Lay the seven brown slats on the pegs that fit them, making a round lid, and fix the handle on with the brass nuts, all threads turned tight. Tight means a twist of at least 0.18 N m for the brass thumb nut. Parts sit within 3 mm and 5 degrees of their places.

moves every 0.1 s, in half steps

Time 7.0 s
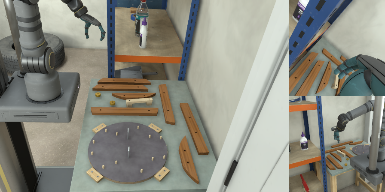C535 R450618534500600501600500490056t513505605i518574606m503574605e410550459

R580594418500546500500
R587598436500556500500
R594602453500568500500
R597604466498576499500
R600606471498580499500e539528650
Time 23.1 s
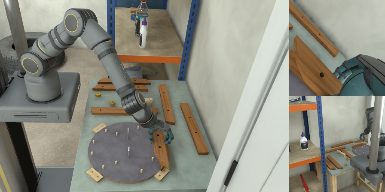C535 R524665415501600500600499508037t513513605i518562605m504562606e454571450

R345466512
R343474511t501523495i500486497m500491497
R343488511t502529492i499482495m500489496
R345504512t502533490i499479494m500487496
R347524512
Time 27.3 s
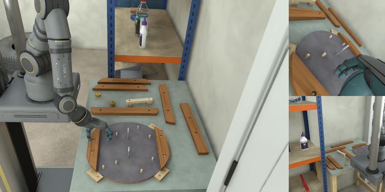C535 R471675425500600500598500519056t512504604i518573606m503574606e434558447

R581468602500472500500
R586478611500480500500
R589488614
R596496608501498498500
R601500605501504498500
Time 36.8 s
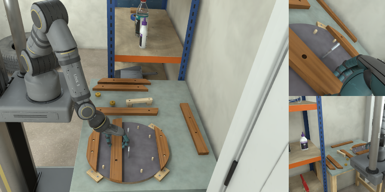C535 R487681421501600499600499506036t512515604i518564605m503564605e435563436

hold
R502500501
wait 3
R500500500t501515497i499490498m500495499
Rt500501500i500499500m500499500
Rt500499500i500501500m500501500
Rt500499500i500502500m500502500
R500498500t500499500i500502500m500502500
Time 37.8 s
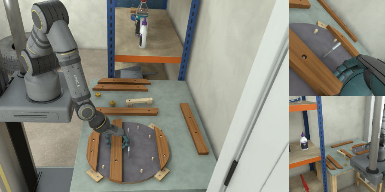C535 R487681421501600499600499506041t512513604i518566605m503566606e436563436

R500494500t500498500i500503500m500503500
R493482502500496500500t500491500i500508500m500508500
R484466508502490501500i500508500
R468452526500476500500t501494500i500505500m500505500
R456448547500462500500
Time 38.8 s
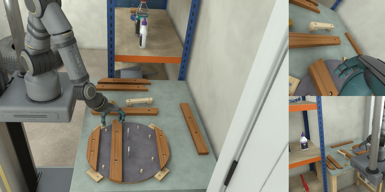C535 R481672446501600499586500551056t513505605i518574605m503574606e428555447

R512502645502440501500
R512504645502442501500
R510506646502444501500e529508517
R507506646502446501500e533510515
R505506645502448501500
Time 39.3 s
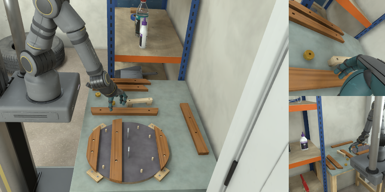C535 R482673476500600500560500580056t513505605i518574605m503574606e433556452

R505506645500448500500
R504506646500448500500
R504504646501446498500
R501502647503446500500
R501504644503446500500
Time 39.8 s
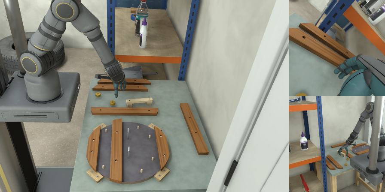C535 R483674505500600500527500596056t513505605i518574605m503574606e442560458

R499508643502448501500
R499516633502452501500
R500522616500456500500
R501530584500468500500
R502530554500478500500
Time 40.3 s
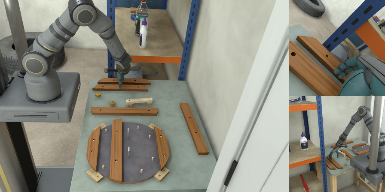C535 R483677527499600500498500600056t513505605i518574605m503574606e452567470

R499524527
hold
hold
R501500498
hold
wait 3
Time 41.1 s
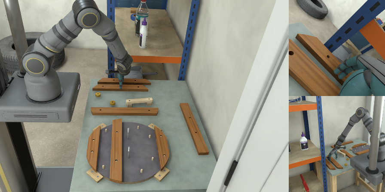C535 R483680531499600500493500600056t513505605i518574605m503574606e455570472

R500498497e503502490
Re503502490
hold
hold
hold
R500508497
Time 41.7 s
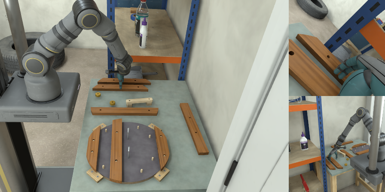C535 R483680531499600500493500600056t513505605i518574605m503574606e455571471

R500518497
R500524497
R501524498
hold
hold
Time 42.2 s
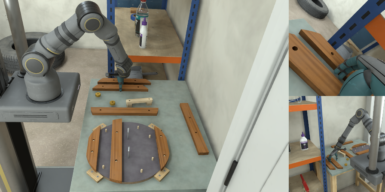C535 R483684531499600500493500600056t513505605i518574605m503574606e458573471

hold
Rm501500500
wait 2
Rt500506500i500494500m500494500
Rt500512500i500489500m500489500
Ri500488500m500488500
Rt500510500i500495500m500495500
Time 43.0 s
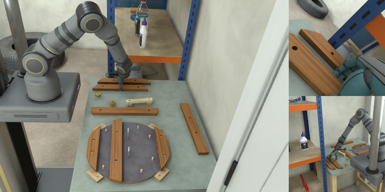C535 R483684531499600500493500600039t513513605i518564606m504564606e458573471

Rt500499500
Rt501514497i499491498m500495498
Rt502528492i499481495m500490496
Rt503538486i499475492m500486495
R501490496502506501500
R501474488500516500500t503538486i499474492m500485496
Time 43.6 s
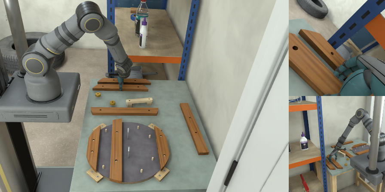C535 R483684531499600500495500600036t513515604i518563605m503564605e458573471

R504456478501534498500
R506444462501554498500t503536486i499475492
R508444456500564500500t503533488i499478493m501487496
R510452454500564500500t503529491i500481495m501489497
R504464458499558502500t502526493i500483496m501490498e460468460
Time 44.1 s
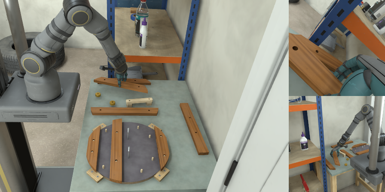C535 R484674524500600501531499595036t513514605i518563605m504563605e450565463

R505472461499554502500t502524494i500484497e451464498
R506476456499560502500t502523494i499485497m500491498e433454545
R510474450500574500500t502522495
R515474444501588498500t501520495i499486497
R520476437501596498500t501521495
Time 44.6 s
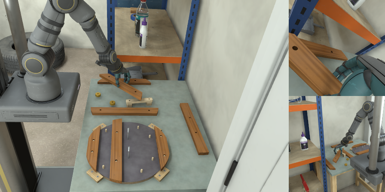C535 R486669514499600500571500571036t513514604i518563605m504563606e437557469

R518482433501600498500t501523494i500485496
R517486432500600500500t502526493i500483496m500490497
R512490428500598500500t502529492i499481495m500489497
R509490429500596500500
R506492426498594499500
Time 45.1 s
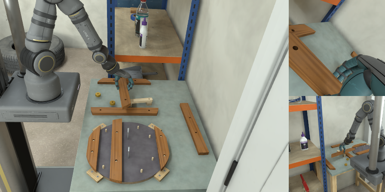C535 R488667501500600501599500512036t513514604i517563605m503563606e425554480

R503490427498592499500t502528492i500482495
R500490424498592499500
R495488421498594499500
R492488416500598500500
R487490412499600502500t502527493i499483496m500490497
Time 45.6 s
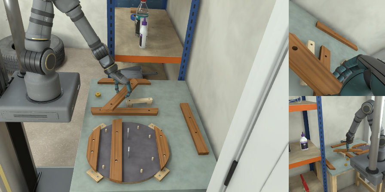C535 R488665486501600501586499450036t513514604i518562605m503563606e420554484

R485490411499602502500
R484490409499602502500
R485490411499602502500
R485490411500600500500t502526493
R485492411500600500500i500484496
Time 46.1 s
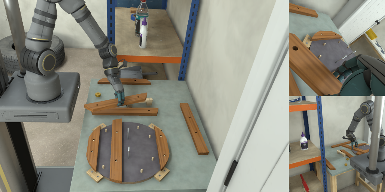C535 R484663468501600500534500406036t513514604i518563605m503563606e424555484

R485490411500600500500e536516515
R485490411499600502500e544518508
R485488411499600502500e550516490
R482488411500600500500e555512467
R478488410500600500500e555510451
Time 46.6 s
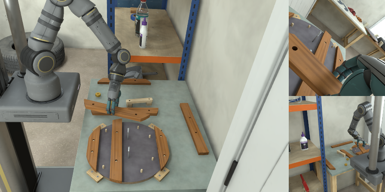C535 R481661450500600500466500406036t513514604i518563605m503563606e432558484

R475490411500598500500e554510443
R475498411499598502500e556514437
R475510411500598500500e557518418
R479530409500598500500e560528395
R484546409500596500500e559538374
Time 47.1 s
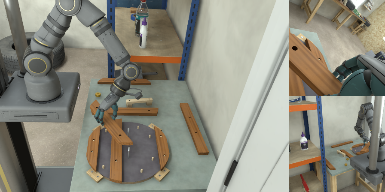C535 R477663433500600499414500449036t513514604i518563605m503563606e444560470

R489562416500588500500e555550368
R493570427500578500500e545556376
R497568445500556500500e532552401
R498556463501538498500e520542427
R499534482e510526457
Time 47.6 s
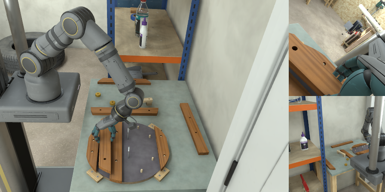C535 R476676421499600500400499491036t513514604i518563605m503563606e453571448

R499516492
hold
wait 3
R498500499
R500502497499502502500
R500504497e500506487
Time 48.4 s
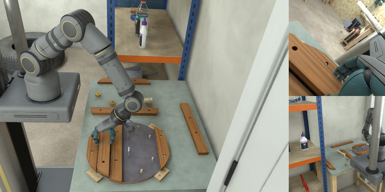C535 R475677420500600500400500493036t513514604i518563605m503563606e453572445

R500508497e501508483
R500508500499500502500e499508482
R500508500e499508484
R500506500
hold
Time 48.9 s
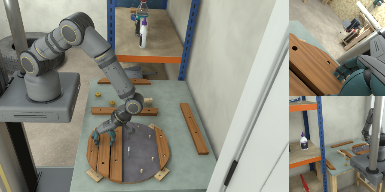C535 R475679420499600499400499493036t513514604i518562605m503563606e453574442

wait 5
R499500502
hold
hold
hold
R500500500t501519496i499488497m501493498
R500502500t500507499i499496499m500497499e499502492
Rt500499500i500501500m500501500e497502488
R500500500t500499500i500501500
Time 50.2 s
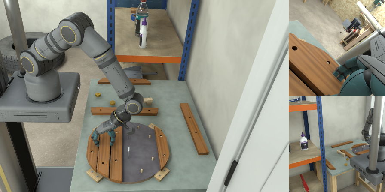C535 R475679420499600499400499493038t513513604i518563605m504564606e453574441

Rt500498500i501502500m500502500e494502485
R502496501t500498500i500502500m500503500
R503484510500494500500t500495500i500506500m500507500e486492489
R507472520500484500500t500492500i500509500m500510500
R514466548501464498500t500494500i500507500m500507500
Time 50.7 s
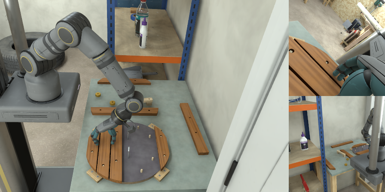C535 R475677421499600499400499491049t513508605i518569605m504570606e451573439

R520470576503444500500t500497500
R528480602502424501500i499501500
R533488618500412500500
R535494625500406500500
R535498629500404500500
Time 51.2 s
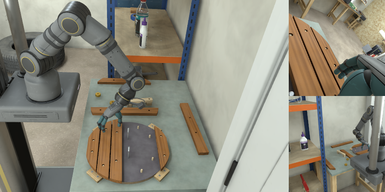C535 R480673437499600499413499450056t513505605i518573605m503574606e450568450

R535500629500404500500
R535502629501404498500
R537504629503404500500
R534510627503404500500
R533518615502412501500
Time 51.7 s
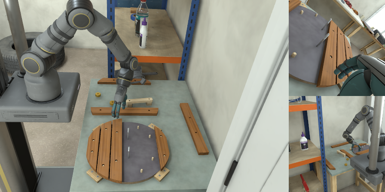C535 R488674466500600499469499405056t513505605i518573605m503574606e453567462

R528526599500424500500
R521534569501446498500
R513534543501466498500
R505526519
hold
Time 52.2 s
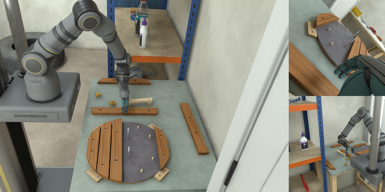C535 R492680480500600500506500400056t513505605i518573605m503574606e456571469

hold
R501500498
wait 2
R501502496
R502504494
R502508494
